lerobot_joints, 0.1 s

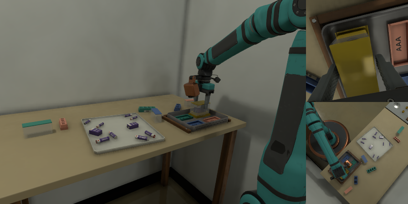R joints 9 -4 118 0 65 -111, 580 -78 63, 0 0 -100, -98 -21 0, 61. Camera -243 541 367, 88 -37 -29, -37 -93 6
{"j1.pos": 8.6, "j2.pos": -3.8, "j3.pos": 118.5, "j4.pos": 0.1, "j5.pos": 65.2, "j6.pos": -110.9, "grip.pos": 55}

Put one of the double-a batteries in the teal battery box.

{"j1.pos": 7.9, "j2.pos": -4.8, "j3.pos": 116.9, "j4.pos": 0.1, "j5.pos": 67.8, "j6.pos": -110.2, "grip.pos": 55}
